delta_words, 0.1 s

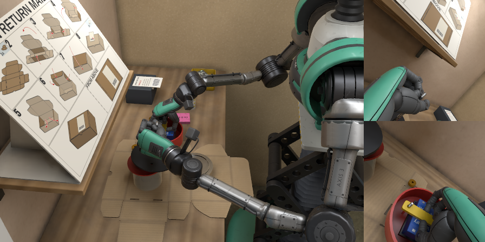R -64 800 940, -3 100 -8, -100 -3 6, 8, tips 18 31 106, 18 63 108, 6 45 63, -10 43 56, -22 42 51. L -84 620 777, -6 11 99, 98 22 3, 0, tips 9 -38 125, 20 -38 72, 6 -37 71, -9 -37 59, -22 -38 55. Base. Camera 839, 0 62 78, 100 0 0

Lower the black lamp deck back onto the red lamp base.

R up 1 away 1 tipaway 0 open 4t500498500i500502500m500500500r500500500l500500500 L down 4 away 46 tipaway 4 ccw 3 tipright 2t500479493i500503500m501504499r500500500l500500500 B500500500
